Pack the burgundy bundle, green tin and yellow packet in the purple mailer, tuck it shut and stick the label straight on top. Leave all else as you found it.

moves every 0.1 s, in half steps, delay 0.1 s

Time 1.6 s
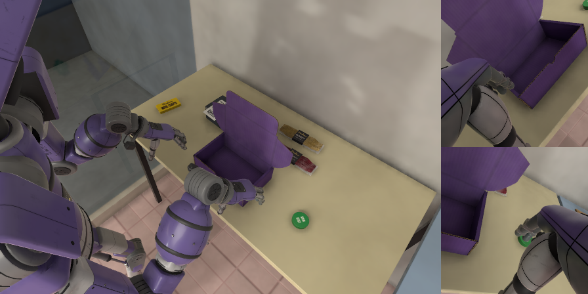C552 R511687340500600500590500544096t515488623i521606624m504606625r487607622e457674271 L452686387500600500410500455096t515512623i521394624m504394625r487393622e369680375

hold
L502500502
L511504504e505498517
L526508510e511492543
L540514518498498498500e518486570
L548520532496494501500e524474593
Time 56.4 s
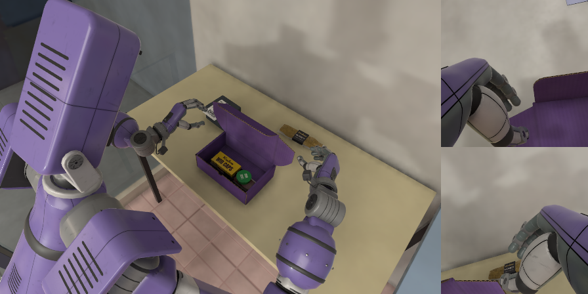C552 R563667370465550579586483549032t515523624i521570625m504570626r487571622e521675261 L479672419583546532482577438032t515477624i521430625m504430625r488429622e366658416

L470492564466514502500
L475492565466514502500
L480492562466514502500
L486492559466514502500
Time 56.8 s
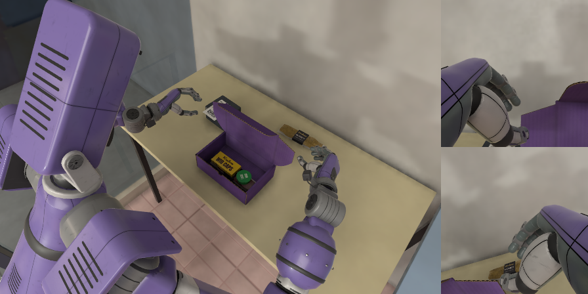C552 R563668370465550579586483549032t515523624i521570625m504570626r487571622e521675261 L474671430584552514475561425032t515477624i521430625m504429626r488429622e356648415

L493494556466514502500
L501496553466514502500
L516498544466514502500
L529500538466514502500
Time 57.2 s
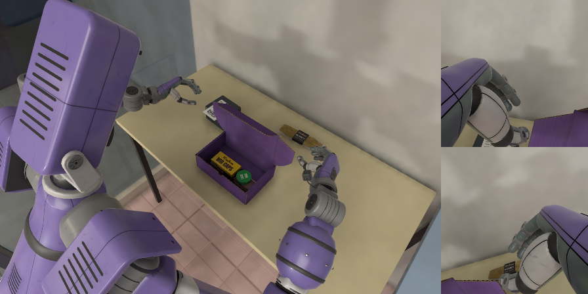C552 R563668370465550579586483549032t515523624i521570625m504570626r487571622e521675261 L474670441584553488464537414032t515477624i521430625m504429626r488429622e353641415

L542500533466514502500
L546498529470512501500
L529496515482506501500
L509498505492502499500
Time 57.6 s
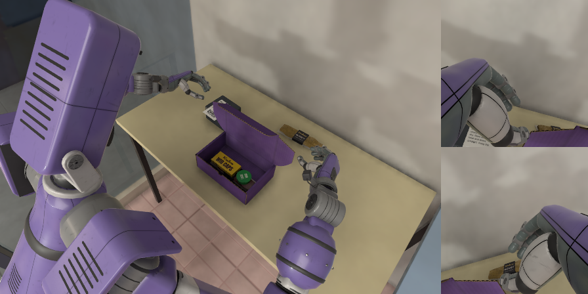C552 R563668370465550579586483548032t515523624i521570625m504570626r487571622e521675261 L482669446582550471457520412032t515477624i521430625m504429626r488429622e360639419

L500502500498500500500
hold
hold
R473514531502498498500 L528510475502498500500
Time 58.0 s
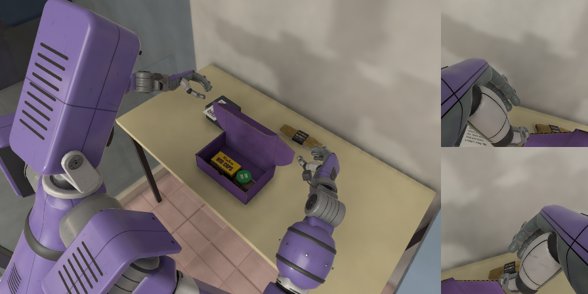C552 R563668370465550579586483549032t515523624i521570625m504570626r487571622e521675261 L482669446582550470457519412032t515477624i521430625m504429626r488429622e362638420

R443526561503498495500 L554520450504498497500e536544508
R432534575505498495500 L567528442
R439530569505498495500 L562522449503498495500
R468524536 L532520472
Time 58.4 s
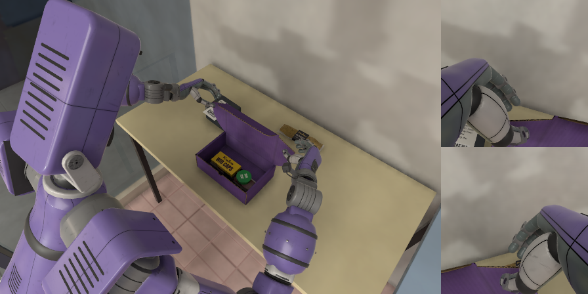C552 R551674384465549580584479549032t515523624i521570625m504570626r487571622e517682270 L495674436583549472458521412032t515477624i521430625m504429626r488429622e371647421

R500518500 L498516500
R517514483 L482514515
R519512482 L481512518
R512508490 L488510510
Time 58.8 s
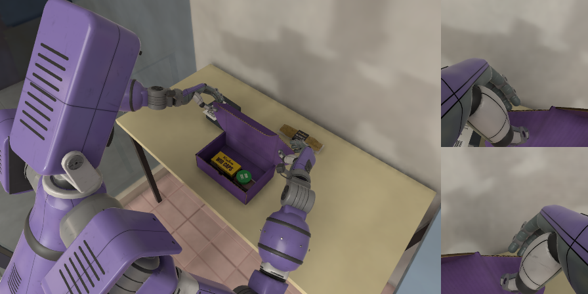C552 R553677382465549580584478549032t515523624i521570625m504570626r487571622e516683268 L493677437583548473458522412032t515477624i521430625m504429626r488429622e369650420

R506504497
hold
R500500500t500502500i500498500m500497500r500497500 Lt500498500i500502500m500503500r500503500
Rt500504500i500496500m500494500r500495500 Lt500496500i500504500m500506500r500506500
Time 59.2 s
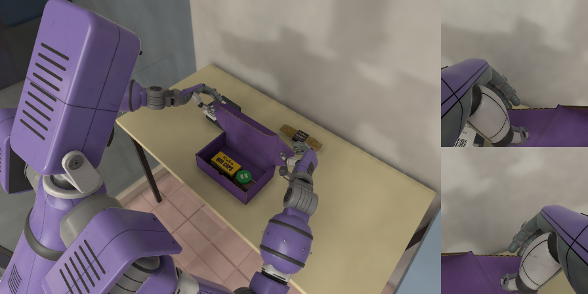C552 R553677382465549580584478549031t515524624i521570625m504569626r487570622e516683268 L492678437583548473458522412032t515477624i521430625m504430626r488430622e369650420

Rt500504500i500496500r500495500 Lt500496500i500504500
Rt500504500i500495500m500494500r500495500 Lt500496500i500504500m500506500r500506500
Rt500504500i500495500m500494500r500495500 Lt500496500i500504500m500506500r500506500
Ri500495500m500494500r500495500 Lt500496500i500504500m500506500r500506500
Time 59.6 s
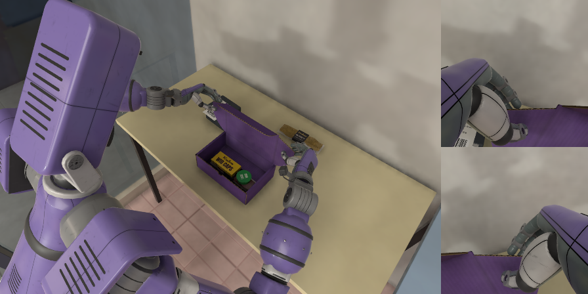C552 R553677382465549580584479549019t515529624i521564625m504561626r487563622e516683268 L492678437583548473458522412020t515471624i521436625m504438626r488438622e369650420

Rt500504500i500495500m500494499r500494500 Lt500496500i500505500m500506499r500506500
Rt500504500i500495500m500494499r500494500 Lt500496500i500505500m500506499r500506500
Rt500504500i500495500m500495500r500494500 Lt500496500i500505500m500505500r500506500
Rt500504500i500495500m500496500r500494500 Lt500496500i500505500m500504500r500506499
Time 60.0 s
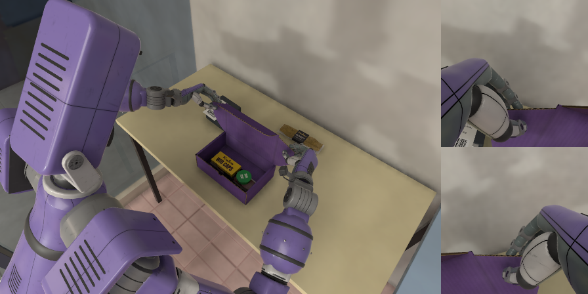C552 R553677382465549580584479549009t515533624i521558625m504555625r487557622e516683268 L492678437583548473458522412009t515467624i521441625m504445625r487444622e369650420

Rt500504500i500495500m500496500r500495500 Lt500496500i500505500m500504500
Rt500504500i500495500 Lt499496500i500505500r500501500
Rt500505498i500497498 Lt500499500m499500500
Rt502519493i499491495m501495497r501496498 Lt501487495i500506497m500503498r501503499
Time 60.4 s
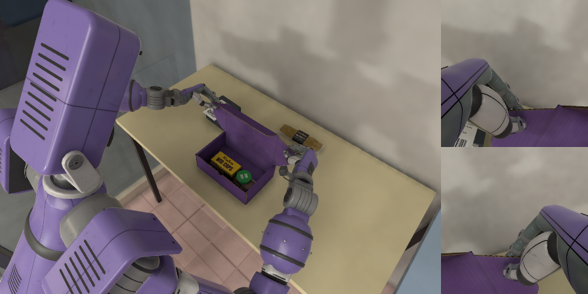C552 R553677382465549580584478549001t515536624i521552625m504552626r487552622e516683268 L492677437583548473458522412002t515464625i521447626m504448626r487447622e369650420

Rt503530485i499485492m501491494r501494497 Lt503474488i499513493m501507495r501505498
Rt504533483i499483492m501490494r501494497 Lt504466482i499517490m501510494r501506497
R500500498500502500500i496483492m501490495 L498498500498496500500t504469484r501506497
R491500493499516504500 L495500493496484503500i499518491m501510495
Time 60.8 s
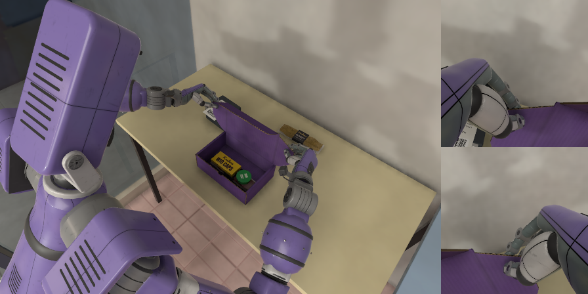C552 R553677382465549580584479549000t516539623i520552625m504551625r487550621e516683268 L493678437583548473459522411000t516460623i519448624m503449624r488449621e369650420

R484500489497530507500i499481490 L489500484494470503500
R477500486495538507500t503530484m501490494 L488500478492462501500i499518491r500504498
R476500488495540509500 L490498475490460502500t503470484
R476500490496540513500 L493500473486462502500e527516501
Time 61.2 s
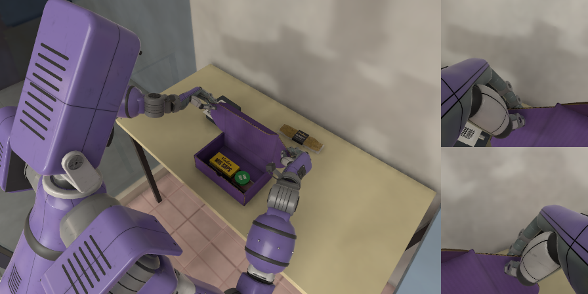C552 R550677380483550585595484528000t516539623i520551624m506551625r487551621e507692270 L490678434587549492481516403000t516460623i522448624m505449625r487448622e370654419

R474502492496538515500i499482491m499489494 L495500470484462503500r501506497
R473502495496536515500 L499500470484464501500
R471502497497536517500 L502502467484464501500
R470504501499536518500 L507502468482464499500
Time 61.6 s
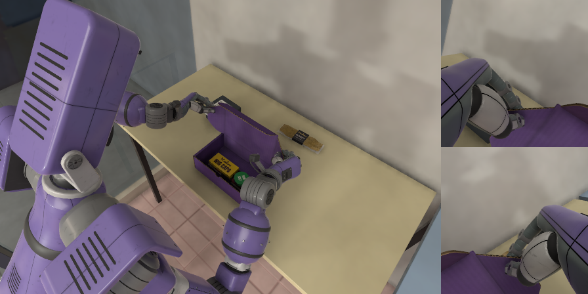C552 R546677378499551586600493505000t515539623i520551624m502551625r487551622e498698277 L489678430586550508505507400000t516461623i522449624m505449625r487448621e375657419

R468506503499536518500t505531484i499484492m503490494e455520557 L506504466481464497500e571530498
R462510503505536517500e466514538 L506508462485466493500
R458514501511536514500e471512519 L505512459488466488500i498516492e567554476
R455518498516534511500e453516512 L504516455489466484500e562578457
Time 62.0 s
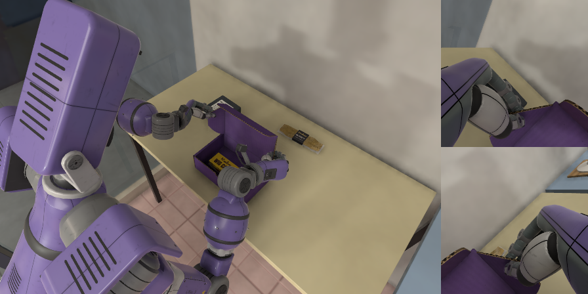C552 R539678377519548586597506475000t516538623i521550624m505551624r487551621e488703287 L489678423584548526533495406000t516461623i521449624m505449624r487449621e391666417

R455522498520532511500e433522512 L502522455492466479500e553590442
R455530496522528508500 L498530456496470476500e537590433
R454538492525526504500i499486493 L494538454499472472500e523590423
R455550485528520497500 L488552455505478471500t504467483i500514493e496586417
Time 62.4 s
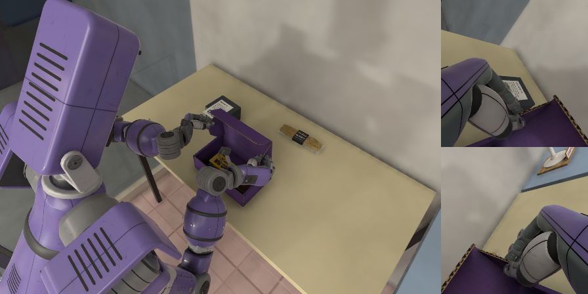C552 R531682374537535586589515456000t515538624i519550624m506551625r487551622e473707287 L487682414583534544551485416000t515462624i520450623m505449624r487449621e399684404

R460562481529512493500 L485562458511488472500e470576418
R468570477526500487500 L482570465516500477500i500513494e443560429
R476570478521490480500 L479568473521510482500e430538447
R484566478508480478500 L479564483523518494500e423520465
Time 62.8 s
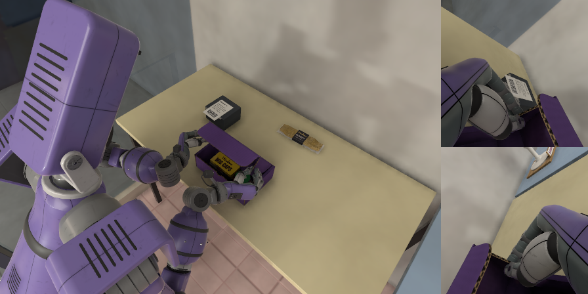C552 R525691370543515589588515454000t514537624i517550623m506552625r487551622e462709276 L483692408584516551553485417000t515462623i520450623m505448625r487449621e393695392

R493552485499476480500t506533483m499488493r501494497 L483550493523522502500m500512494e428508474
R499532492496484489500 L491532497513516506500e453502484
R498518498497492496500 L500516498505510503500e481500493
Rt506534483m504489495
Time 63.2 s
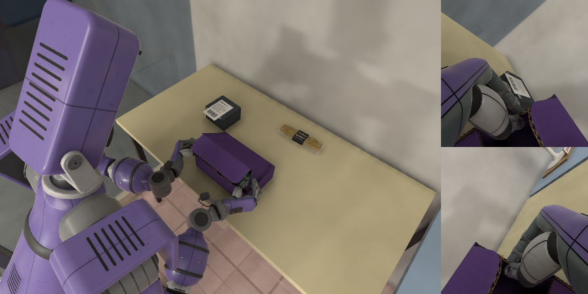C552 R524699366536509593593502464000t514537624i517550623m501552625r487550621e462707261 L479699407589509544544497410000t515462623i520450624m506448625r487449621e379698386

hold
Rt504526489i502489495m502491496r501497499 Lt505470486i500511495m499511494r501504498
Rt501509497i501496498m499497498r500499500 Lt504476490i500507497m499509495r501503499
Rt499500500i500501500m498501500r500501500 Lt504480492i500505498m499508495
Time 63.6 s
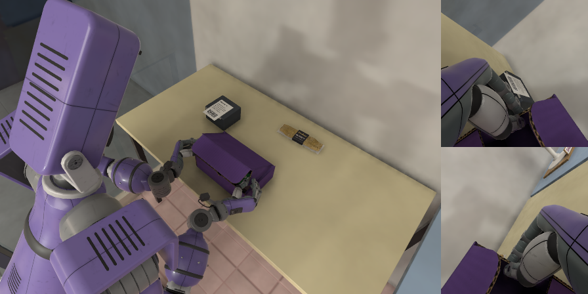C552 R524699366536509593593502464000t515537624i517550623m503552625r487550621e462708261 L479699407590509544544497410000t515462624i520450624m506448625r488449621e379698386

Rt500499500i500501500m499502500 Lt503483494i500503499r500502499
Rt500499500i499502500m499503500r500502500 Lt503485495i500502500m499507496
Rt500498500i499502500m499503500r500503500 L504502497t502487496i500501500m499506497
Rt500495500i500506501m499507500r499509501 Lt502488496
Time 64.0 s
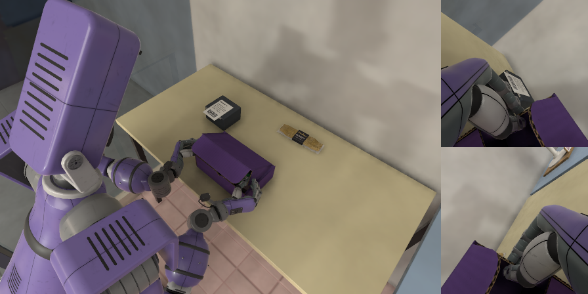C552 R524700366534510593594503465005t515534624i517553624m502555625r487552621e463707261 L480700407590509543543497410000t516463624i521448625m504448625r487450621e379698386

Rt500494500i501511501m500510500r499516501 Lt502489496m501505497r501501500
Rt500496500i503512501m501508500r500514500 Lm501505498
Rt500499500i503506501m502504500r501508499 Lt501490497i500501500
R497500496498498498500m502501500r501500499
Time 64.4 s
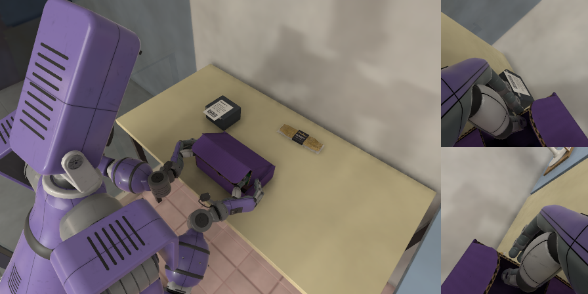C552 R523700367534510593594503465020t515529624i519565625m502564625r487567622e463707261 L480700407590509543543497410000t516463624i521448625m504448625r488450621e379698386

R487498470488496492500i502499500r501497500 Li500502499
R478496443477492484500
R496492442472490478500e533472423 Lt500491497
R523488459470490477500t500496500i500504500m500503500r500503500e559470443
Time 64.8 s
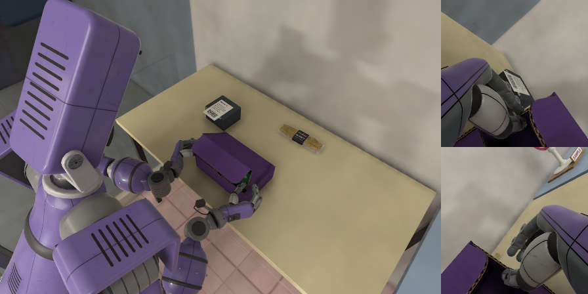C552 R521699358531520593595489471020t515529624i521564625m504564625r488565621e465704249 L480700406590510542543497410001t516463624i521447625m504448625r488450621e379698386

R541478479470490477500t500491500i500509500m500509500r500509500e573472463 Lr499500500
R543468491470490477500t500489500i500511500m500511500r500511500e579470476
R543452505470490477500e592468492
R545436516470490477500e599466509
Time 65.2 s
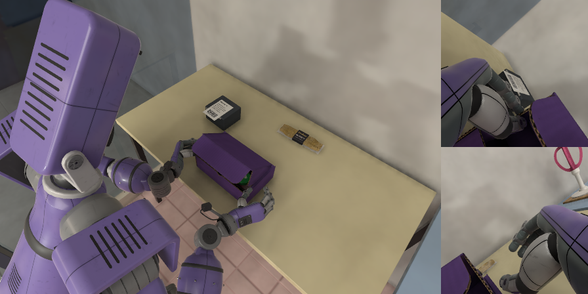C552 R529693355529535589593468482041t515519624i521575625m504575625r488576621e482697244 L480700407590510542543497410001t516463624i521447625m504448625r487450621e379698386

R543428527470490477500e601462523
R536426532470490477500e595460532
R519432537470490477500e582466541
R497442541470490479500
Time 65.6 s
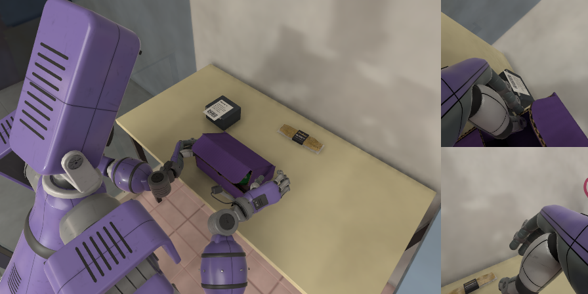C552 R537679361530549582587451498043t515518624i521576625m504576625r488577621e502690250 L480700407590510542543497410001t516463624i521447625m504448625r487450621e379698386

R473454545470490477500
R454464549470488477500
R441470549470488477500e525498577
R439476547470490477500e520498582 Lt499491497r501501500
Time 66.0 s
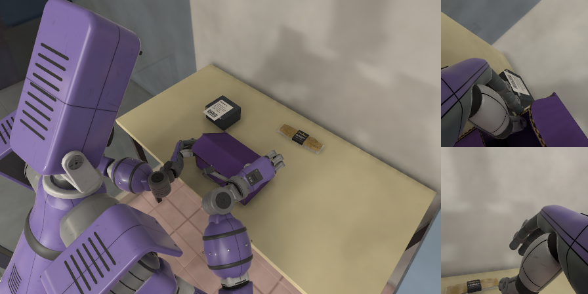C552 R528671371533561572577438517043t515518624i521576625m504576625r488577621e510689265 L480700407590510542543497410001t516463624i521447625m504448625r487450621e379698386

R432488542470490477500e508502580
R423500538470488479500e497506578
R414516531470488479500e486512569
R411530524470490477500e476516563
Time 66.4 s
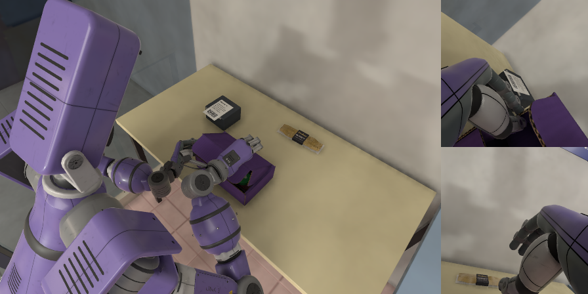C552 R515670378538569561566433534043t515518624i521576625m504576625r488577621e510689278 L480700407590510542543497410001t516463624i521447625m504448625r488450621e379698386

R406538518470490477500e470518560
R412538517470490479500 Lt499493498i500501500m500504498
R445530512482492487500 Lt500498499m500501499
R481522507 Lt500501500i500499500m500499500r500499500
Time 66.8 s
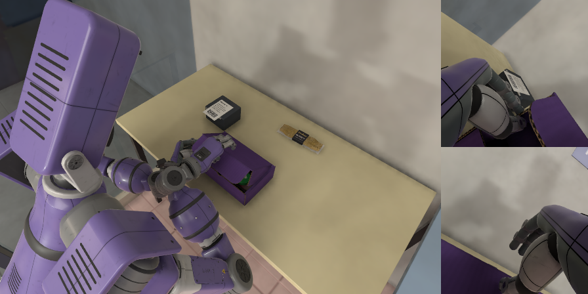C552 R497678381546574549552433553043t515518624i521576625m504576625r488577621e505693290 L480700407590510542543497410001t516464624i521447625m504448625r488450621e379698386

R503518504 Lt500501500r500498500
R504516501 Lt500502500i500498500m500498500r500497500
R502510502t500499500 Lt500502500i500497500m500497500r500497500
L496500499500502502500t500505500i500493500m500492500r500494500
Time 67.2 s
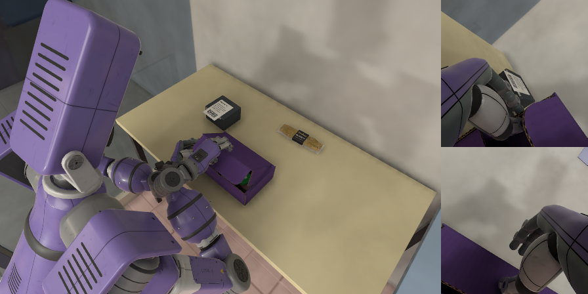C552 R496681382546574549551433554042t515519624i521576625m504576625r488577621e503694290 L480700406590510542543497410005t516466624i521445625m504446625r488448621e379698386

L473498484502510512500t500505500i500492500m500488500r500487501e459492495
L447496477504518524500t499503500i500493500m500492500r500489500e425478503
R500502500t500498500 L443490500505524530500m500497500e419450534
Rt500498501 L457486534505524530500t499496500i500501500m500503500r499504500e429428561
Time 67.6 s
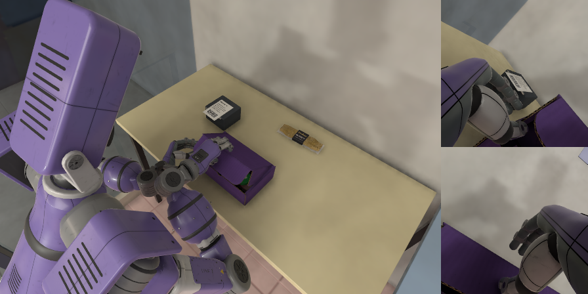C552 R496681382546574549551433554043t515518624i521576625m504576625r488577621e503694290 L473700403592520534534503406019t515470624i521437625m504435625r488436621e371696386

Rt500498501 L475482553507526529500t500494500i500503501m500504500r499504500e445416570
L487480553507526529500m500504500r500505500e461414566
R500500500 L500476545505526530500t500496500i500504500m500504500r500504500
Rt500498500 L510476533505524530500t499500500i500501500m501500500
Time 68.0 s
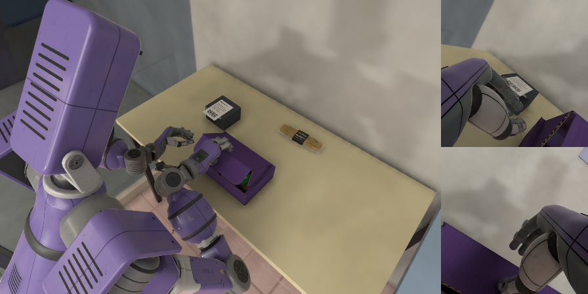C552 R496681382546574549551433554044t515517625i521576625m504576625r488577621e503694290 L468696414590541516512513402009t515464624i521440626m504440625r487441621e358675403

L519478527505524530500t500496499i500504499m500501500r500502500
L525476528505524530500t500499500i500502500m500502500
L529474527505526532500t500498500m500501500
L531474527505526532500t501495498i500503499m500501499
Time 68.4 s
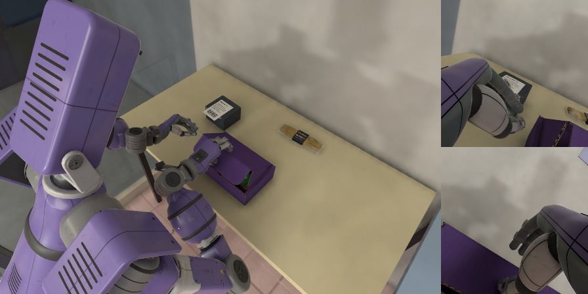C552 R496681382546574549551433554044t515517625i521576625m504576625r488577621e503694290 L473692419581559503491518402005t515463624i521443625m504442625r487443621e359665410

L533472527507526529500t500499500i500501500m500501500
L535474524505524530500t500502501
L536478522505524530500m500501501
Rt500500499 L540482518505526530500
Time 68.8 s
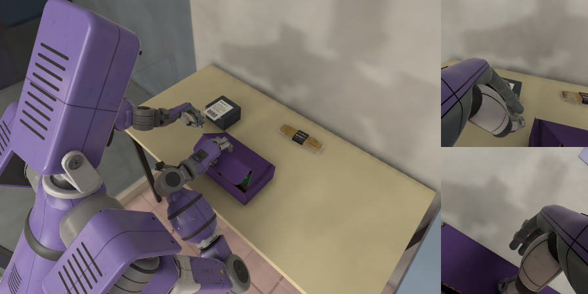C552 R496681382546574549551433554045t515517625i521576625m504576625r488577621e503694290 L480687424566575492469517406005t515463624i521444625m504442625r487443621e366659416

L543488515505526530500e555478525
L551492513505526532500e569480525
L561500510507524531500e583488520
L569506502507524529500
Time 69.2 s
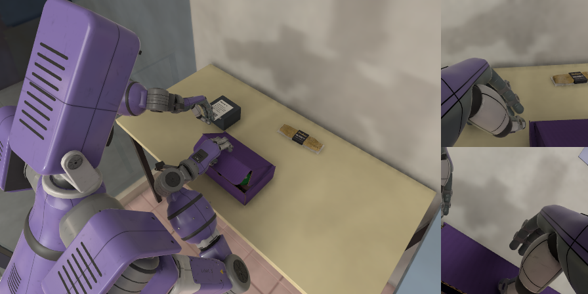C552 R496681382546574549551433554044t515517624i521576625m504576625r488577621e503694290 L488686426548586486451513414005t515463625i521444625m504443626r487443621e375656420

L573512498505526530500
Rt500500501 L572516496505526530500
L572518494507524529500
Rt500501501 L574520491507524529500
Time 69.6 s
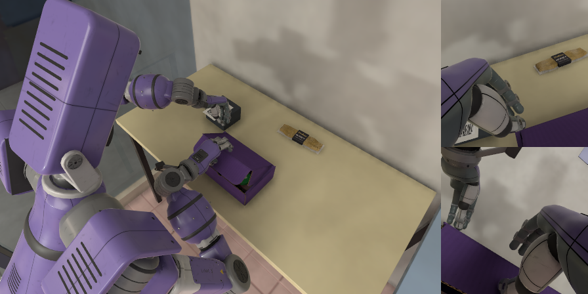C552 R496681382546574549551433554044t515517624i521576625m504576625r488577621e503694290 L504690425522596483433502426005t515463625i521444625m504443626r487443621e401654421

L571522490507524529500
L571524486507524529500
L577532475507526529500
L577544464507524527500
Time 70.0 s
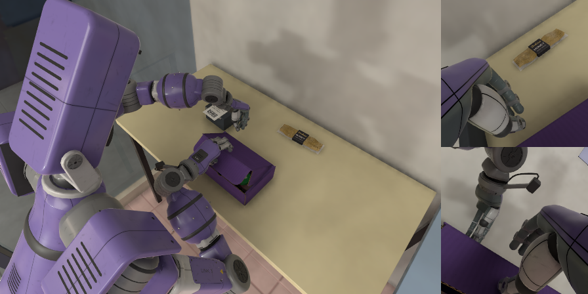C552 R496681382546574549551433554044t515517625i521576625m504576625r488577621e503694290 L517694422501599484422491438005t515463625i521444625m504443626r487443621e419651418

L567558464506520523500
L549570467505516517500
L520562476504508510500e537512467
Rt500500499 L497544482
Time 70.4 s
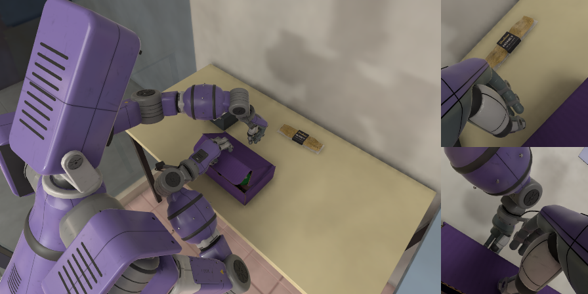C552 R496681382546574549551433554044t515517625i521576625m504576625r488577621e503694290 L528707415483598489416479449005t515463625i521444625m504443626r487443621e440651405

L490522492
hold
hold
hold
R503516504
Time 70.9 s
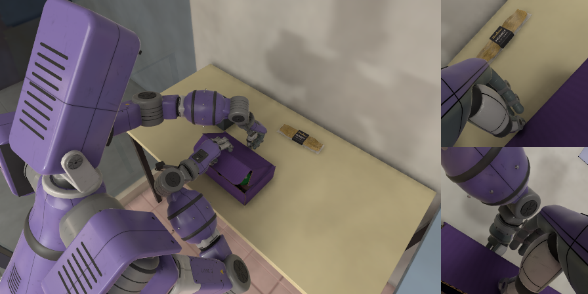C552 R496681382546574549551433554044t515518624i521576625m504576625r488577621e503694290 L527711413483598489417480449005t515463625i521444625m504443626r487443621e440653404

R508530509
R512536512
R515536514t500498501e505500491 Lt500501500
R513536514504500497500e504500489
